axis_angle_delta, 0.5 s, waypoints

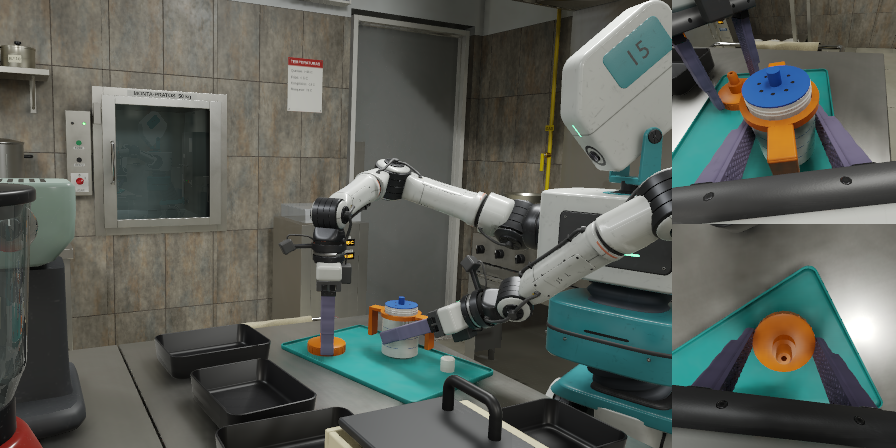R 459 -418 22, 0 0 -100, -67 -74 0, 75. L 362 -313 47, 12 -90 -43, -99 -13 0, 70. Base. Camera 1259 426 407, -69 -71 -13, -72 69 3

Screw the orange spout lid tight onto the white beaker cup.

right position: 0.0 0.0 7.0; rotation: -0.05 0.02 -1.00 0.5; gripper: 7.0
left position: 0.0 0.1 0.0; rotation: 0.50 0.87 0.00 0.1; gripper: 6.1
base: 0.0 0.0 0.0
